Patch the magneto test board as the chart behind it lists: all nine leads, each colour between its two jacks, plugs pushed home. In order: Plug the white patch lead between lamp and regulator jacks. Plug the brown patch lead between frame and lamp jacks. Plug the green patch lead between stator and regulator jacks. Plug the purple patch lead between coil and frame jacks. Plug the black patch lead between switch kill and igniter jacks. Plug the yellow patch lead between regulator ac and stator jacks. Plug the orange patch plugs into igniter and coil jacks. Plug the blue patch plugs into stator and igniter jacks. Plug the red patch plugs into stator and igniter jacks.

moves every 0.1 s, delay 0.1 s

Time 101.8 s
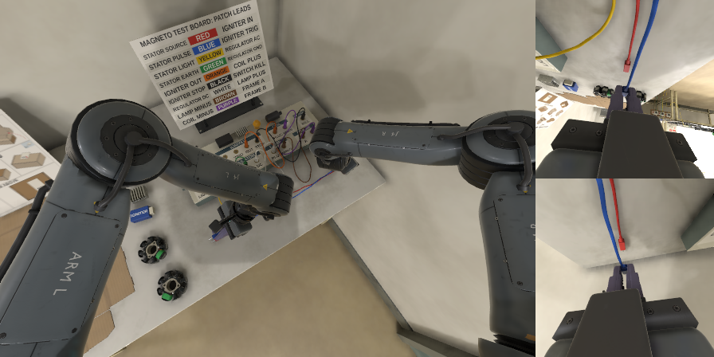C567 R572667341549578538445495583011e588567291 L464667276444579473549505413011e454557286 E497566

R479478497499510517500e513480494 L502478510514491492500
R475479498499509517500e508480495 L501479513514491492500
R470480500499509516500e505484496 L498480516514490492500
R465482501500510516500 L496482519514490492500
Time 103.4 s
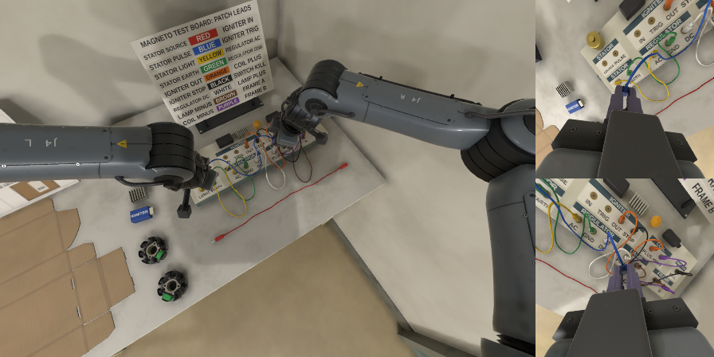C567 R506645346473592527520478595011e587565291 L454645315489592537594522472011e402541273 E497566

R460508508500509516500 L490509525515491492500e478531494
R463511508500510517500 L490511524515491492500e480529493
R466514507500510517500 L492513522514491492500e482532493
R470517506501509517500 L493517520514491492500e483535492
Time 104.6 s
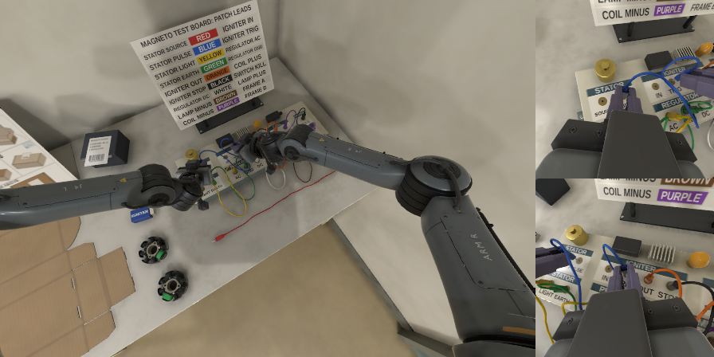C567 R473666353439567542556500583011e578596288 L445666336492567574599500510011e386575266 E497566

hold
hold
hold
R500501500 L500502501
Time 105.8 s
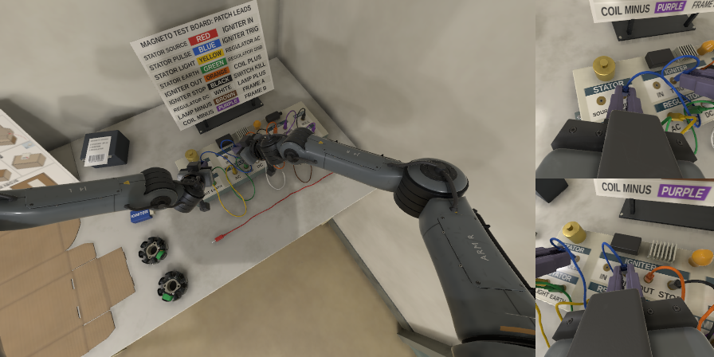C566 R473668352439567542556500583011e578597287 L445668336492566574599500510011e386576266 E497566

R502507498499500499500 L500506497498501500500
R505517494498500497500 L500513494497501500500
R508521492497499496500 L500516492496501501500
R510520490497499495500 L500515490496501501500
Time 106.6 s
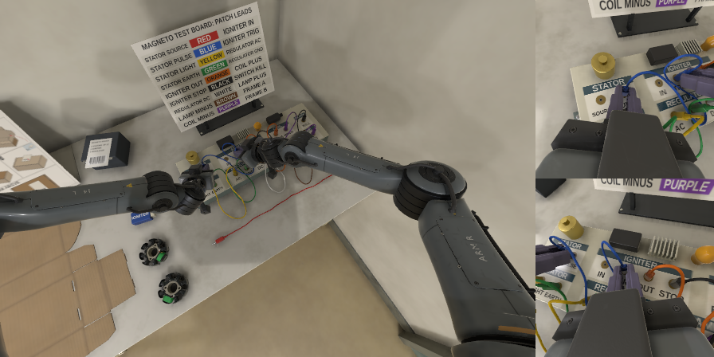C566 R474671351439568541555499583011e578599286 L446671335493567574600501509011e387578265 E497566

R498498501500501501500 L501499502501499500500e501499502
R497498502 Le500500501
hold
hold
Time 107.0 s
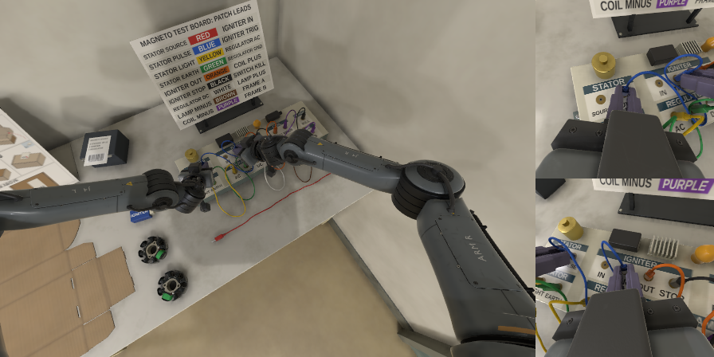C567 R473670352439568541556500583011e577599287 L445670336492567574600501510011e387577267 E497566

R498498501501500501510 L501499502500500499510
R499499500501500501509 L500500501500500499509
R500500500 L500501500
L500501499500500500500
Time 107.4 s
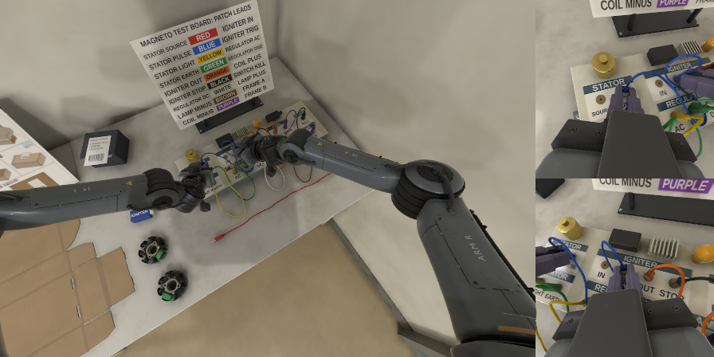C567 R473670352439568542557500582015e577599287 L445670336493567574599500510011e387577266 E497566

hold
hold
R500501500 L500501500
hold
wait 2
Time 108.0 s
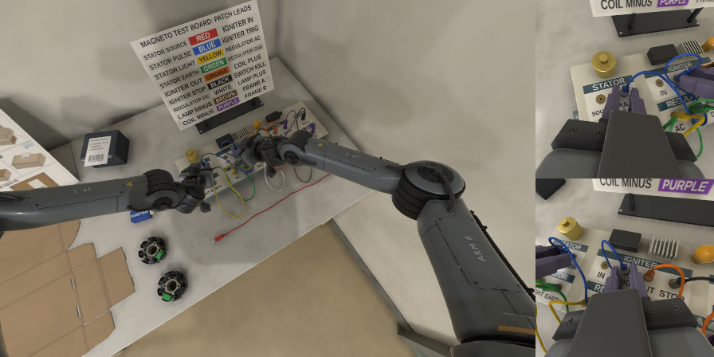C566 R473671352439567542556500583020e577599287 L445671336492567574599500510020e387577266 E497566

R505489497 L501489495
R511478494500499499500e517485502 L503478489499501500500e493490495
R518475493500496495500e518477504 L505475485495504502500e494486496
R522478493500493490500e515473505 L506476484491507505500
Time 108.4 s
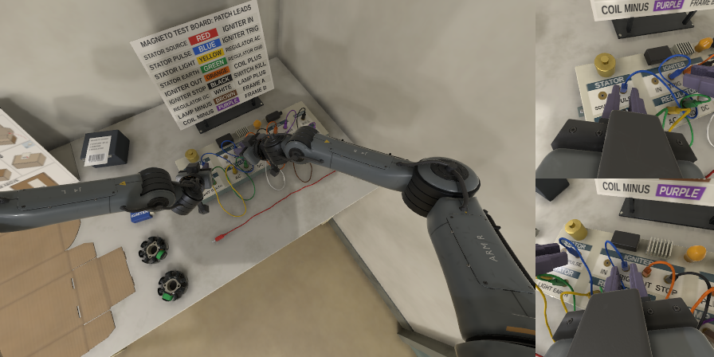C567 R477665350439568541555499583020e581596287 L446665333493568573600501508020e385575265 E497566

R526481493499491487500 L506479482489508507500
R529485492499490485500 L507483480487509507500
R532489493500490484500 L509486479486510507500
R534491493500490484500 L509489478486510508500
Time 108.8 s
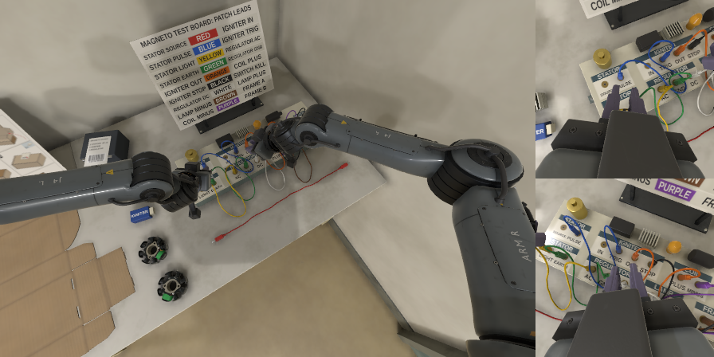C566 R489657347449579534542489590020e587584289 L449656324496579561599510494020e385569266 E497566

R537494493499490485500 L510492477486509508500
R539497493499490485500e508475500 L511493476486510507500
R540500493499490484500e506477500 L511495476486510507500e519484513
R540501494499490484500 L511497476486510508500e523480514
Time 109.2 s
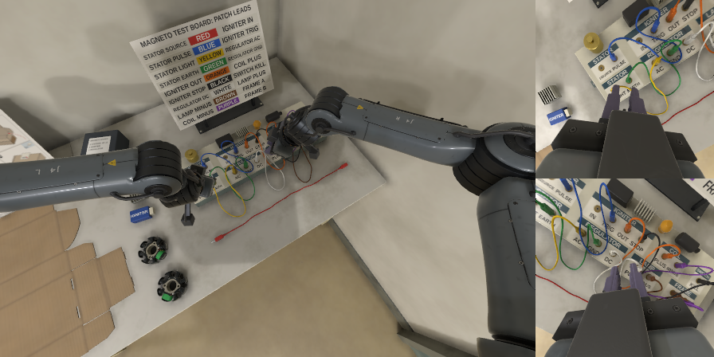C567 R505654344464589527525482595020e591574289 L454652314494589544595518476020e390563270 E497566

R542503495500490484500 L512500476486510508500e525479514
R542504495500490484500 L512502476486510507500e528478513
R542507495499490484500 L511503476486510507500e529480512
R541509495499490485495 L510504477486509508495e529485512
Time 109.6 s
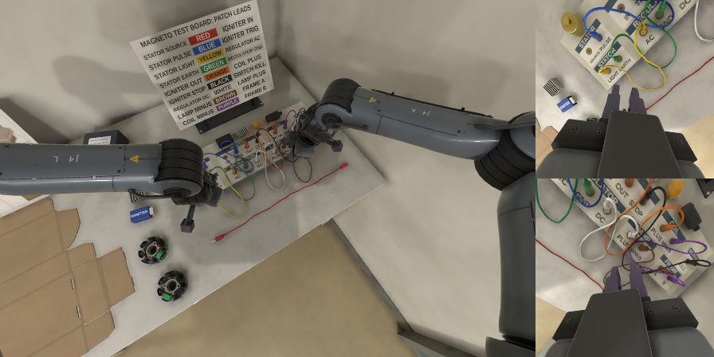C567 R523656342483596522505478597020e594567289 L459652304489596527588522458020e400554275 E497566

R540510496500490485500 L511505478486509508500e531491512
R540511496500490484500 L511507478486510507500e530492510
R538512497500490484500 L510509479486510507500e530491509
R535512497500490485500 L509509481486510507500e532497509
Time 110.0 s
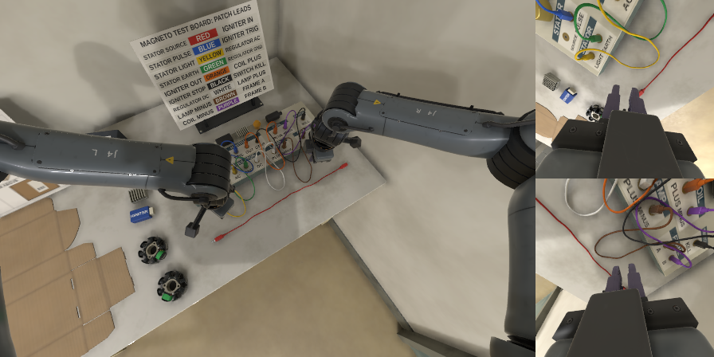C567 R541660340502598521485480597015e596564288 L463655294481598508578520441019e414549280 E497566

R534513497500490485500 L509510482486510507500e533498508
R531514498500490485500 L508512483487510507500e535499507
R528515498500490485500 L506512485487510507500e535504506
R525515499500490485500 L505513487487509507500
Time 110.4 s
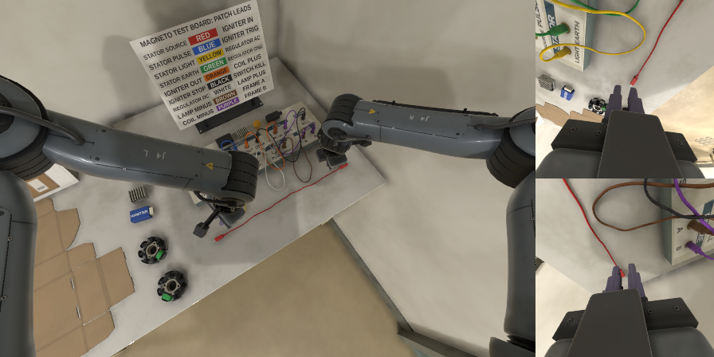C567 R556666339521595523466486593015e594563288 L467660286470595492565514426015e429548284 E497566

R521516499500491484500 L504514489487509507500
R517516499500491485500 L503514491487510507500
R512516500500491487500 L501514493488509506500
R508515500500492488500 L501514495490507505500
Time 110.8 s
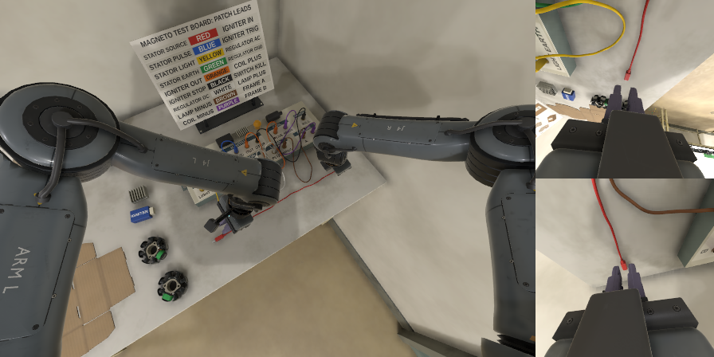C567 R565673339538588527450495587015e588566291 L469666281458588478553504415015e443554286 E497566

R504509500500496493500 L500509498494504503500
hold
hold
R500500500500500500500
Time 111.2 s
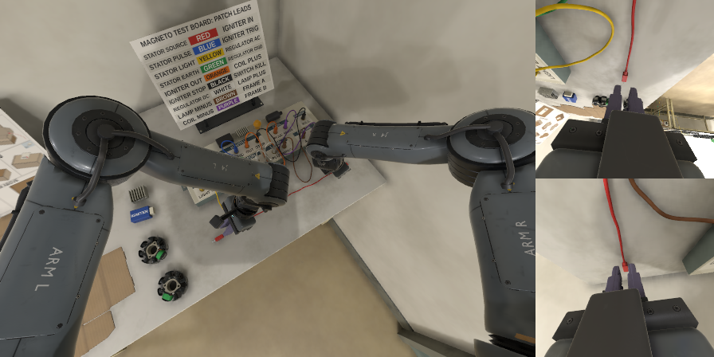C567 R566677339544585529445500584015e583569292 L469669280454585474548500412015e450558286 E497566

R501501501500500499500 L499501499500500501500
R506502505503501496500 L493505496498500504500e511500499
R512502508505502492500 L487511494496500508500
R514505509506503491500 L485520493495500510500
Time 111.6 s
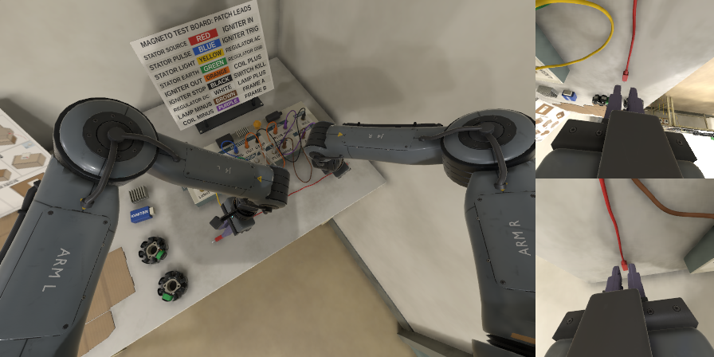C566 R568678340548582531446500584015e582571292 L467671279450582472548500412015e452559286 E497566

R513508507506503491500 L487528492495499509500
R508511504503502494500 L493525495497499506500
R503512502 L497517498
R501507501 L499509500
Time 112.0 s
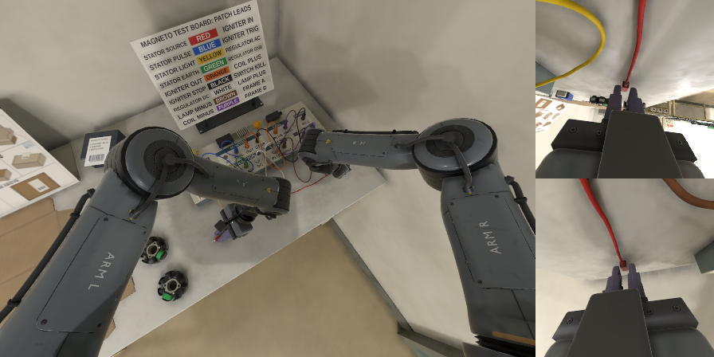C567 R573682343558575533449500586015e575576293 L462681277442574467549500413015e460570285 E497566

R500502500
hold
R500501500500500500485 L500500500500501500485
hold
L500500500500500500500
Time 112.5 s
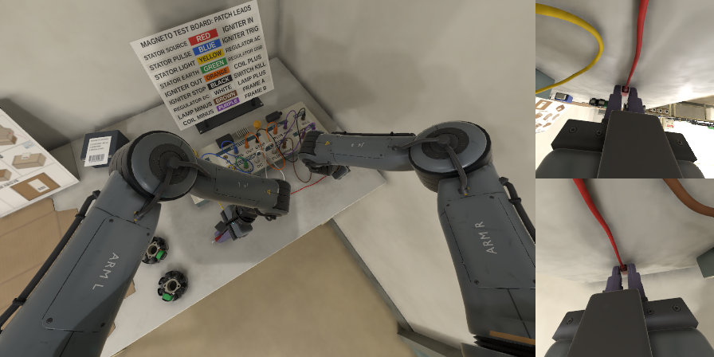C567 R573683343558574534449500586015e575578293 L462683277441574467549500413015e460572285 E497566

hold
R500500500
hold
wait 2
R496488499500501503500 L502488502502499499500
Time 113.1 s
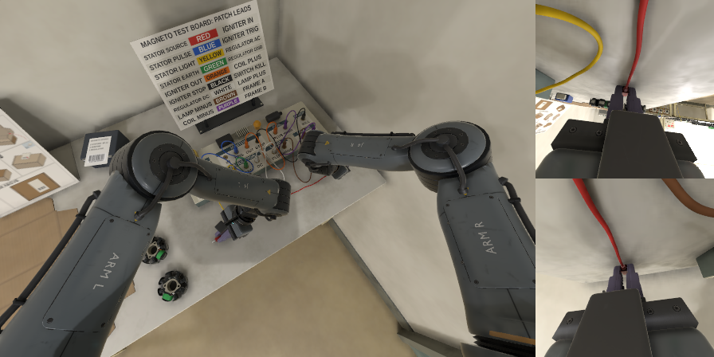C567 R573683343558574534449500586011e575578293 L462683277441574467549500413011e460572285 E497566

R491475497501503506500 L503476505504497497500
R486469498501506510500 L503470509508495494500e474465504
R480469498500508514500e517474498 L501468510512493492500e466462502
R474470497500509516500 L499469511513492492500e463463499
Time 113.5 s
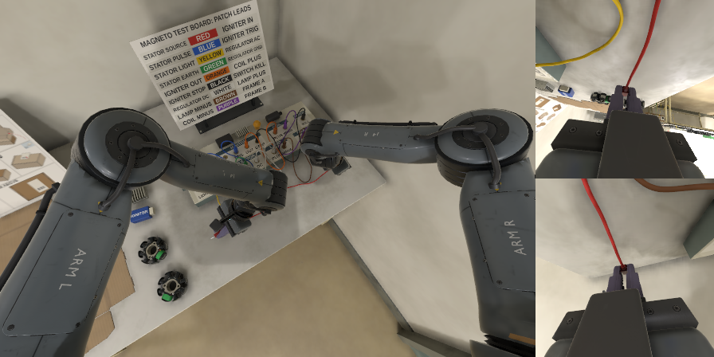C566 R568672342551581531455494589011e580571292 L463672279448581472554505416011e454563286 E497566

R469471498500509516500 L497471513513492491500e462467496
R465474497500508516500e504476498 L494474514513493491500e459473494
R460475497500509517500e500477498 L491475516513493492500e459476492
R455478496500509517500e500487499 L489478516513492492500e459479489
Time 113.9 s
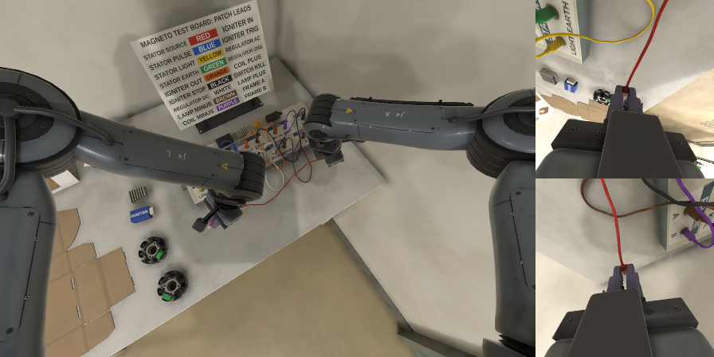C566 R554660341533591526470484594011e584560291 L461660285462591485564514425011e436548285 E497566

R453480496500509516500e499494499 L487480516514492491500e458480486
R450482496501508516500e496497500 L484482516514492491500e458482483
R447484496501508517500e495499501 L482484516513492491500
R446487495500509517500e492502502 L480487516513493491500
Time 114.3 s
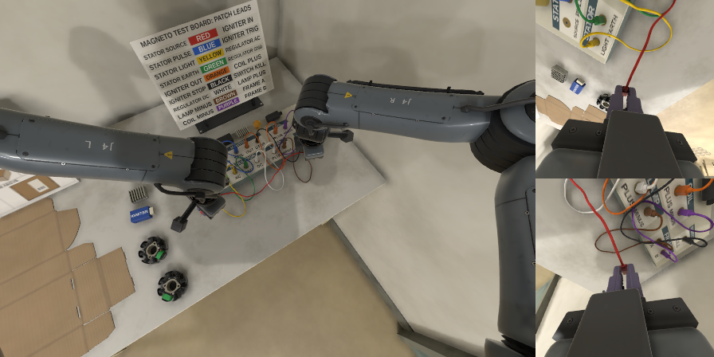C567 R532651339512596524488477597011e583556291 L455650293476597501575519437011e418539279 E497566

R445489495500509516500 L480489516514493492500e454501479
R444491495501508516500 L479491515514492492500e453511478
R444493495501508517500 L479493516513492491500e455512475
R445496497500509517500e490519503 L480496517513493491500e458516474
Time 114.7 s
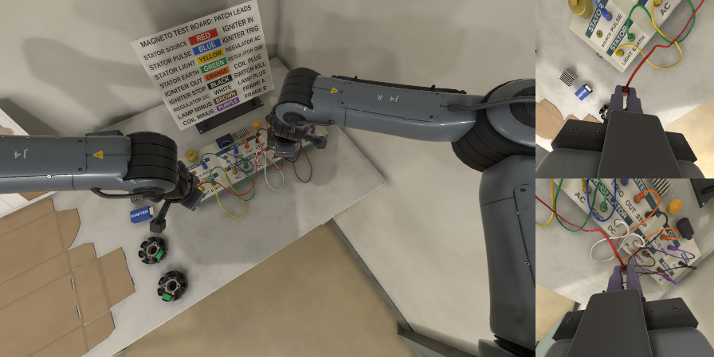C567 R508646337491597524507476597011e579558292 L446646300488597519585520451011e398539269 E497566

R447498499500509517500 L480499518514493492500e459521473
R450501499501508517500 L482501519514492492500e464524474
R454503501501508516500 L485503520514493491500e469525474
R459505504501509516500 L487506521514493491500e472527474
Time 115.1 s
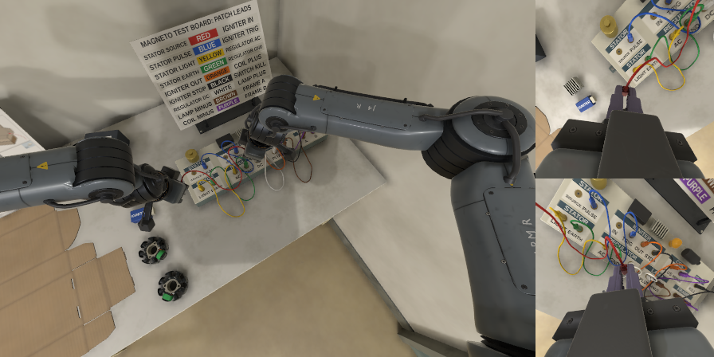C567 R485646336471592527526480595011e574565293 L438646308497592538592517465011e380548258 E497566

R463508507501509517500 L489508523514492491500e478527478
R469511509501508517500 L494511524514492491500
R475514511501508517500 L497513524514493491500
R481516513501509517500 L500516524514493491500
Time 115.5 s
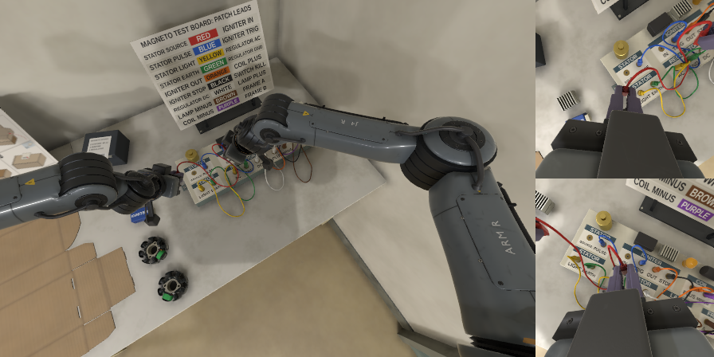C567 R469650339453582533542488590011e571576293 L434650318503583556597511479011e371559248 E497566

R486519513501509516500 L503519524514493491500
R492523514501507514500 L505522522513494493500
R496525513502506511500 L506525518510495494500e503528504
R500525509501504507500 L505525512506497496500
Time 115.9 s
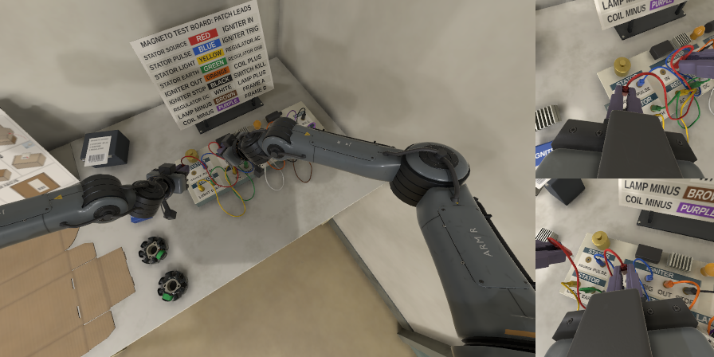C567 R463658345440570540555499584011e572589291 L434659328505570572600502491011e369569247 E497566

R501523504 L504522506
R501513502 L503513503
R501504501
hold
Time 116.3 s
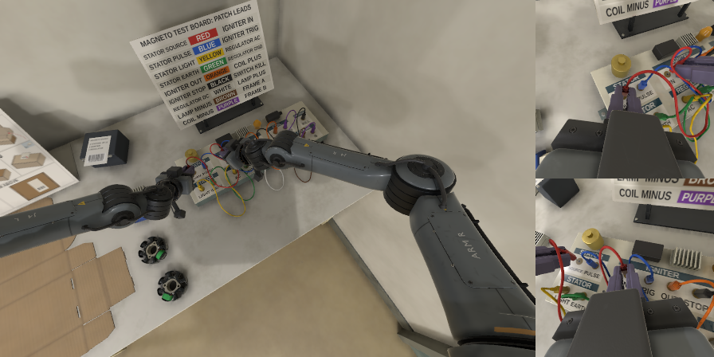C567 R463666347438567542557501582011e572596289 L435666331505567574600500493011e371576249 E497566

hold
R500502500e499497501 L501501500
R501504501 L501503500
R501506501 L501505500
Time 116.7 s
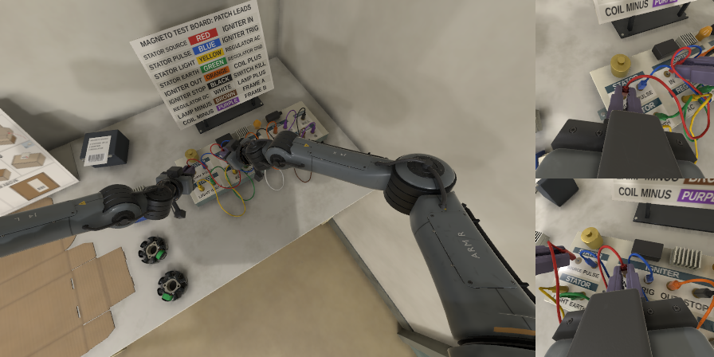C567 R463666347438567542556501583011e572596289 L436666331505567574600500493011e371576249 E497566

R501506500 L500506499
R501505499500500499500 L500504499
hold
hold
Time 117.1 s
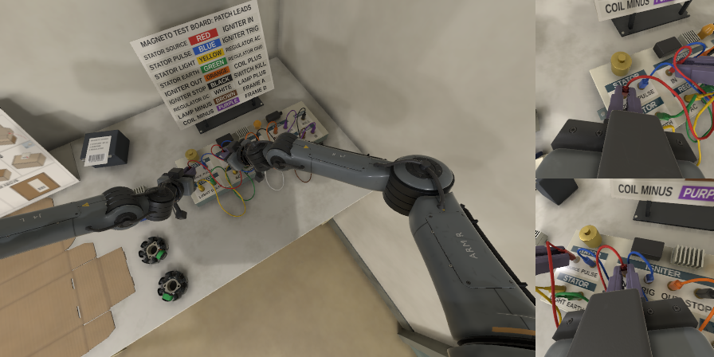C567 R463668347438567542556501583011e572597288 L436668331505567574600500493011e372577250 E497566

R504512497499500498500 L500509496498501501500
R507520494498499496500 L499516492497502501500e499510496
R509521492498499495500 L499516490496501502500e498511495
R511521490497500494500 L498515488e500505499
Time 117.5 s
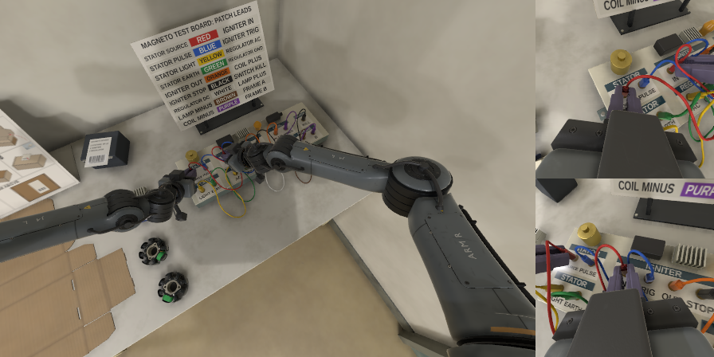C566 R463670346438567541555500583011e572598288 L436670330506567574600500491011e372579249 E497566

R510517491 L498514487
R509516492 L499510489
R504508496499501499500 L500505495498499500500
R499500501501501501500 L501499501500499499500
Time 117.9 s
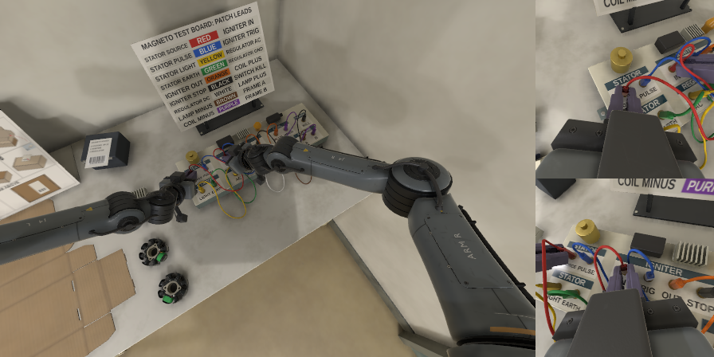C566 R464671346439568541555500583011e572598287 L436671330506567574600501491011e372581248 E497566

R498499502501501501500 L501498502501499499500
R497498502
hold
hold
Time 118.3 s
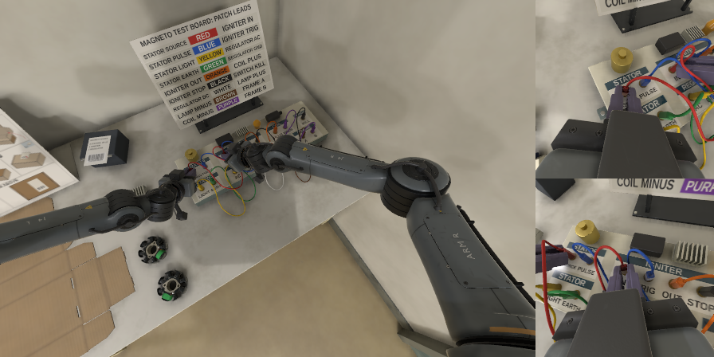C567 R463671347439567542556500583011e571598288 L435670330505567574600500493011e372580249 E497566

R499500500500500501510 L501499500500500500510
R500501499500500501509 L501501499500500500509
hold
hold
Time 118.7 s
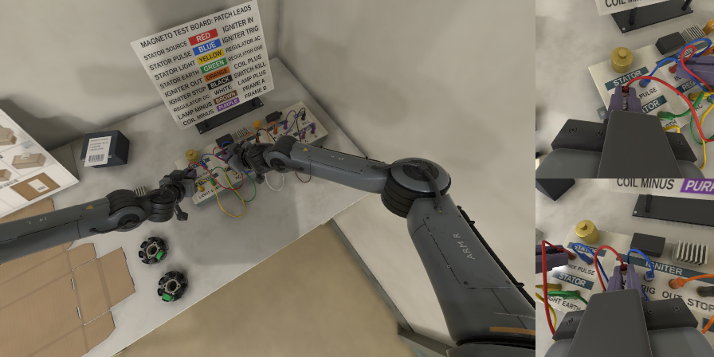C566 R464671347439567542556500583011e571598288 L436671330505567574600501493011e372581249 E497566

hold
hold
R500501500500500500500
hold
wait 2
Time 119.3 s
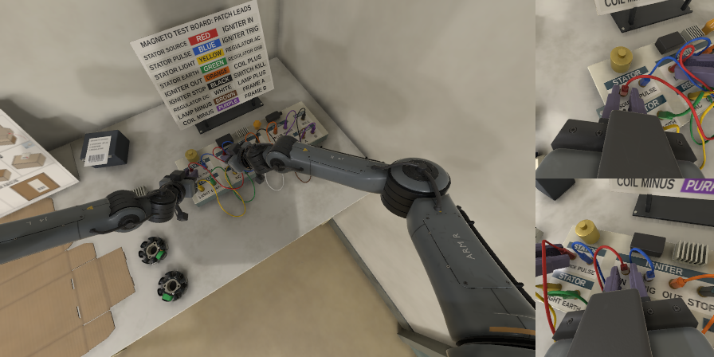C566 R464671347439567542556500583020e571598288 L436671330505567574600500493020e372581249 E497566

hold
R505489497 L500489495
R510478495e517486503 L501477490499501500500
R516470495500498497500 L503470488497502501500
R521468495500495493500 L505468487495504503500
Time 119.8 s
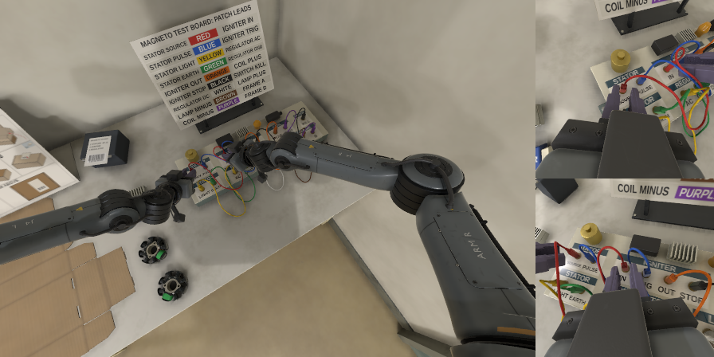C567 R467665345439568541556500583020e575595289 L436664327506568573600500492020e370579246 E497566

R525467496500493490500 L508468486491506506500e501478505
R529470496499491487500 L510470485488507508500e508475516
R532472498499490485500 L511473486487508508500e512474520
R534475499499490484500 L512476486487508508500
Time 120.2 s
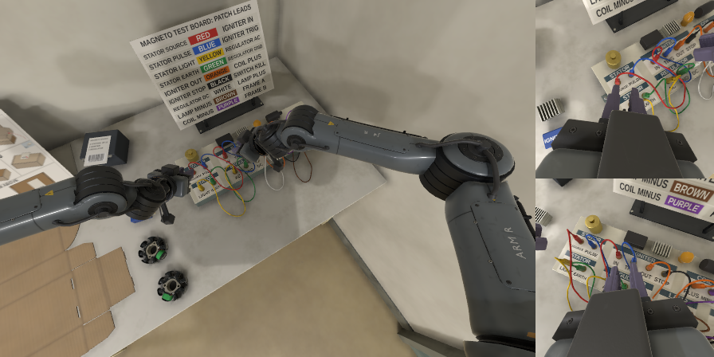C567 R478651343447577535545491589020e582582291 L440650321506578563598507482020e369569247 E497566

R535479498499490484500 L513479485487508509500
R536481498499490484540 L514482485486508509540
R537484500499490484540 L514484486486508508540
R536487501499490484540e500471499 L514487487487508508540
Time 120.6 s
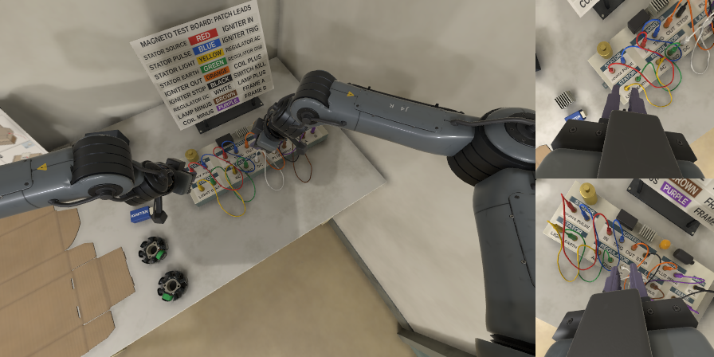C567 R494641343462588528528483594020e586568291 L445642314503589546593514467020e376559256 E497566

R535490500499491484540 L514490487487508509540e527474522
R534492500499491485540 L513492486487508509540e530470520
R531495499499491486540 L511495487488507508539e528473516
R525498499499492488540 L508498489489506506500e524479512
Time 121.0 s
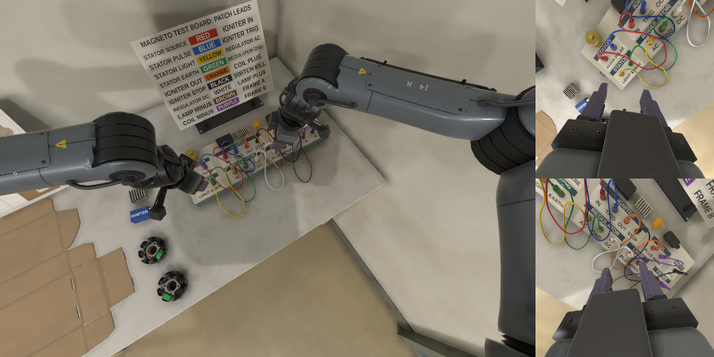C566 R509637343479595522510480597057e586558291 L451637308496596528586518453060e388549265 E497566

R514499499500496493533 L504499494e514487506
R504500500500499497500 L501500498498501501500e505496502
L500500499
hold
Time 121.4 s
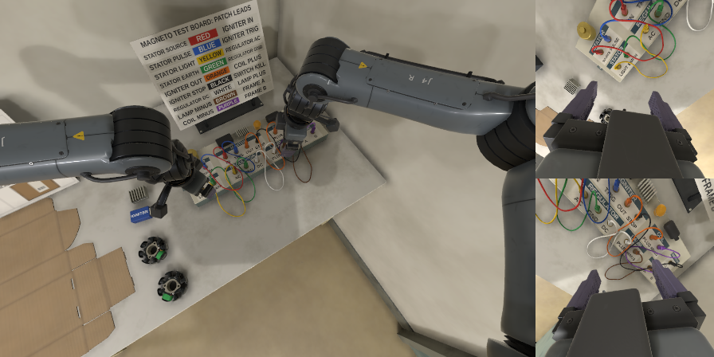C567 R514637342487597521503479598094e585554290 L452637306492598521584518448094e394543268 E497566

hold
hold
hold
hold
